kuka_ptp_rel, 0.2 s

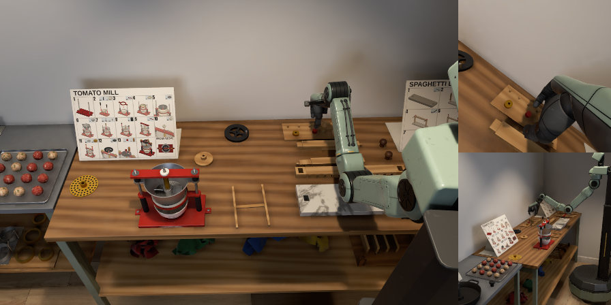R joints -9 36 85 -1 -83 2, 773 126 937, 0 0 -100, 99 11 0, 28, tips 19 23 149, 20 89 150, 8 52 90, -13 48 80. Torso joints 623. Base. Camera -423 375 1948, 70 7 -72, 8 -100 -2

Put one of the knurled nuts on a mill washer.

PTP_REL {A1 3.69, A2 1.42, A3 -6.44, A4 1.99, A5 5.00, A6 -2.46}
GRIP(27.9)
